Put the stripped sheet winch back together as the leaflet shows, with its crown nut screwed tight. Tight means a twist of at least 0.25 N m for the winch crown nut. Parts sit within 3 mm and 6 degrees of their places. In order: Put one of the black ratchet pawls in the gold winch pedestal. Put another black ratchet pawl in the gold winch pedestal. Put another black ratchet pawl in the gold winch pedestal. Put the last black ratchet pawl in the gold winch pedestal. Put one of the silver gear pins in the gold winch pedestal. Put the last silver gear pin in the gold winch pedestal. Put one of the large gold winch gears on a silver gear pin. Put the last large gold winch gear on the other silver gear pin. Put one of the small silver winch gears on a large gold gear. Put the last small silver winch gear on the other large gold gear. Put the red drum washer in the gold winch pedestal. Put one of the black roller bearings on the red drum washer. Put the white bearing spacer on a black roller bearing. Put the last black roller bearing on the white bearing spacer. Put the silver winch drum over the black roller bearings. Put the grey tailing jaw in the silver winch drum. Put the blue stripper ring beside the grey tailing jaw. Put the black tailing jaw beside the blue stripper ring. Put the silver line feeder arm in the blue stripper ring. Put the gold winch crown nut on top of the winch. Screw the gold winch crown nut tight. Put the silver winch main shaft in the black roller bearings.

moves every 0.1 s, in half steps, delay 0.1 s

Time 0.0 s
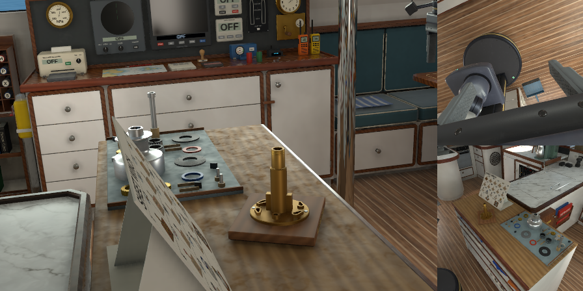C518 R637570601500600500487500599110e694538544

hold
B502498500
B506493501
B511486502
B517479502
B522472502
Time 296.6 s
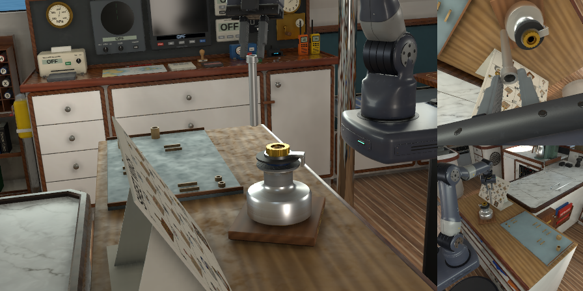C518 R517548524489594468595501470024e586477598

R537520430497494499500
R523528458
R510518485
R502504499
hold
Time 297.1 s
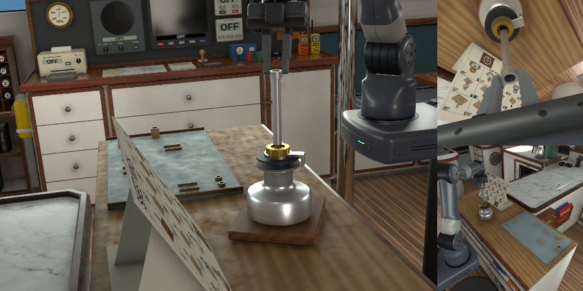C518 R522553512490594467596500472024e585479593

hold
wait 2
R501498506
R499498507
hold
hold
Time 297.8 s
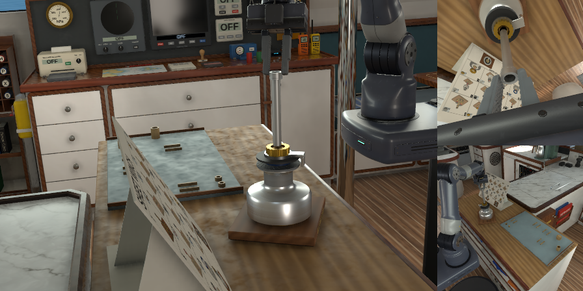C518 R522553513490594467596500472024e585479593

R502500504503500501500
R505504504
R504508503502500499500
R502512504
R500524504
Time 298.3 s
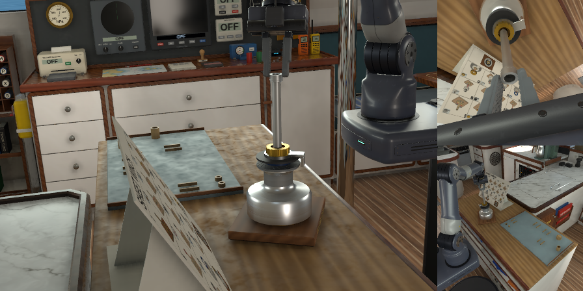C518 R522555513491594468596500472024e584479592

R500534504
R500538504
R502536504
R502538504
R501538502
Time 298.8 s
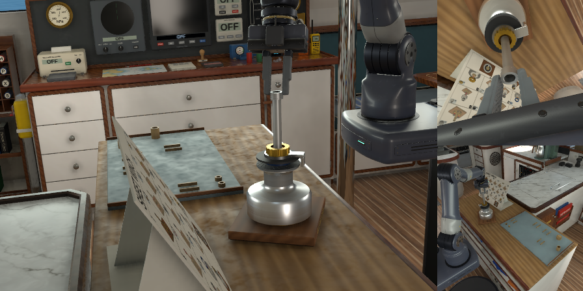C518 R522567513491594468596500472024e582481590

R501538502
R502536504
R502536504
R502538504
R502538504
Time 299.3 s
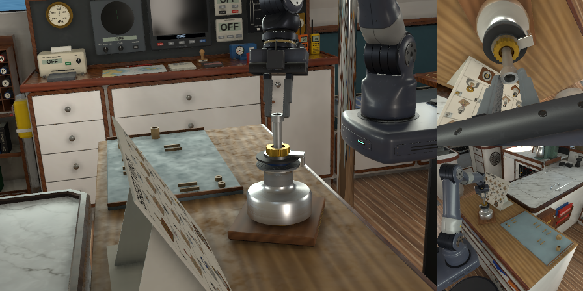C518 R522577513490594468596500472024e579483587

R500538504
R500538504
R502534504
R502524504
R502512504
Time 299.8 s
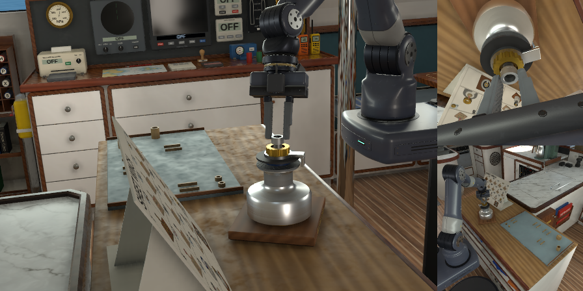C518 R522588513490594468596500472024e576485583

hold
hold
R502498504500500500510
hold
hold
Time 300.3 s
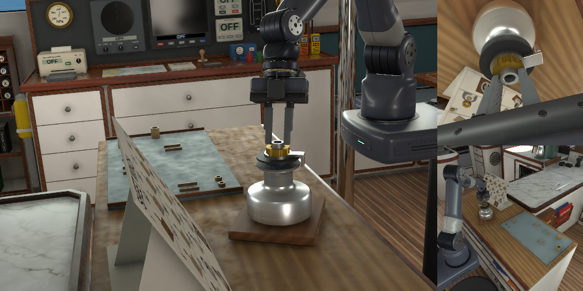C518 R522589513490594468596500472034e576486583

hold
hold
hold
R499474503500500500510
R503450505500500500521
R514444517
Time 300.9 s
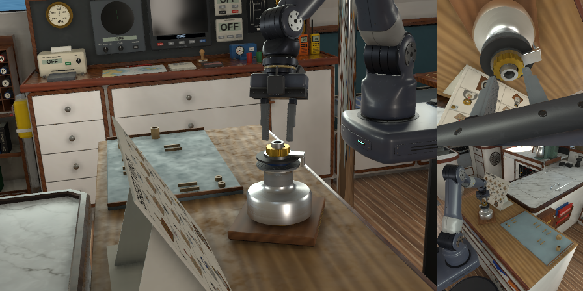C518 R522584513490594468596500472047e578484585

R526452531500500500521
R541460550
R554468566500500500516
R560472572
R556474570
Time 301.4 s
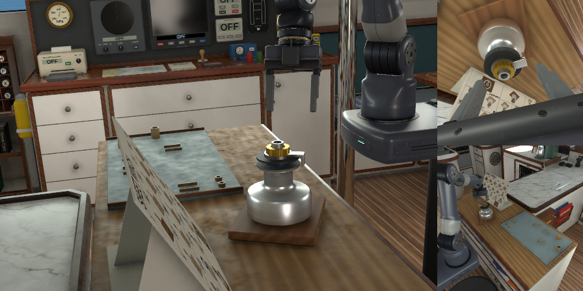C518 R536573529490594468596501472080e591476599

R535484543
hold
hold
hold
hold
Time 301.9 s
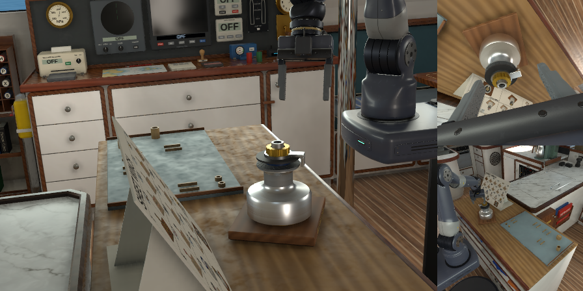C518 R538571532490594468596500472080e595474604

hold
hold
hold
hold
hold
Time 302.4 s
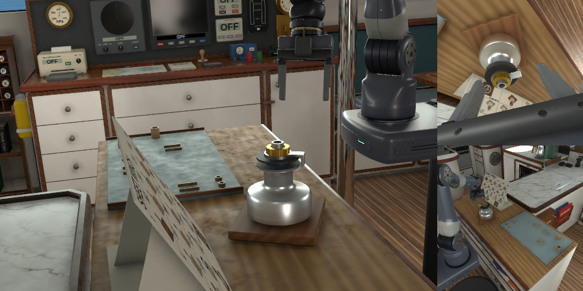C518 R538571532490594468596500472080e595474604

hold
hold
hold
hold
hold
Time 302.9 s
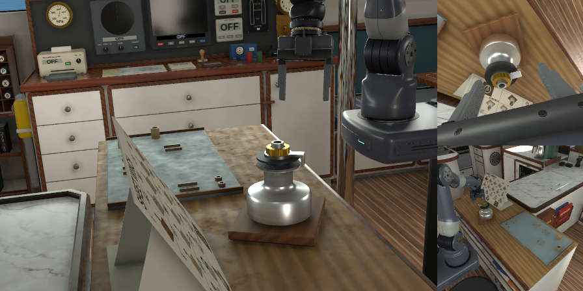C518 R538571532490594468596500472080e595474604

done
